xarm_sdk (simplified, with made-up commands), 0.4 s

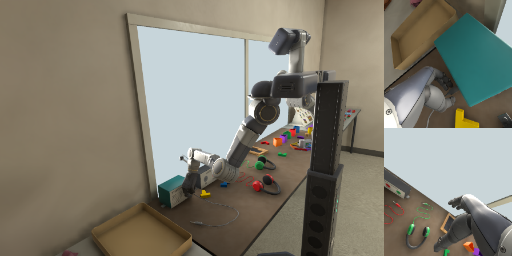R 348 -362 1230, 0 0 -100, 100 0 0, 96, tips 15 -12 123, 21 106 124, 4 106 125, -13 107 122, -28 104 102. L 484 269 819, 1 -34 -94, 2 -94 34, 22, tips 15 -28 125, 24 -65 126, 6 -65 125, -10 -41 60, -21 -39 55. Base. Camera -294 1020 1489, 68 -69 -25, -72 -69 -7
right.set_servo_cartesian([347.9, -362.1, 1229.6, -179.9, 0.0, 90.0])
right.set_gripper_position(850)
right.move_thumb(14.9, -12.0, 123.1)
right.move_index(21.1, 105.6, 124.2)
right.move_middle(3.9, 106.3, 125.3)
right.move_ring(-12.5, 106.7, 121.6)
right.move_little(-28.1, 104.4, 102.2)
left.set_servo_cartesian([484.1, 268.8, 819.1, 160.0, 0.0, 1.2])
left.set_gripper_position(196)
left.move_thumb(14.8, -27.8, 124.5)
left.move_index(24.0, -65.0, 125.5)
left.move_middle(6.3, -65.0, 125.1)
left.move_ring(-9.9, -40.9, 60.3)
left.move_little(-21.4, -39.1, 55.3)
base.move(0.0, 0.0, 0.0)

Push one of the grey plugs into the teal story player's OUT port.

right.set_servo_cartesian([348.4, -362.1, 1229.5, -179.9, 0.0, 90.0])
left.set_servo_cartesian([484.8, 269.1, 819.3, 160.1, 0.0, 1.1])
left.set_gripper_position(164)
left.move_thumb(14.8, -31.5, 124.5)
left.move_index(24.0, -62.1, 125.6)
left.move_middle(6.3, -62.4, 125.2)
left.move_ring(-9.9, -41.0, 65.2)
left.move_little(-21.0, -39.0, 58.7)
base.move(-0.1, 0.0, 0.0)
